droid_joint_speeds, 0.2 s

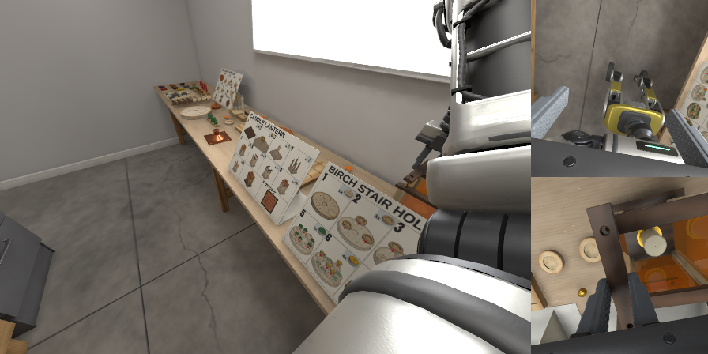R joints 141 37 105 85 41 57 -11, 186 -662 1060, 7 0 -100, -100 1 -7, 21. L joints 157 31 -107 83 146 -115 57, 305 152 1414, 0 0 -100, 0 -100 0, 110. Torso joints 488. Base. Head -35 40. Camera 110 -49 1371, 63 -44 -64, -57 -82 0

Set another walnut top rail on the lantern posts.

[-0.03, 0.04, 0.05, 0.00, 0.02, -0.06, -0.01, 1.00, 0.00, 0.00, 0.00, 0.00, 0.00, 0.00, 0.00, 0.00, 0.000, 0.000, 0.000, 0.00, 0.00, 0.00]
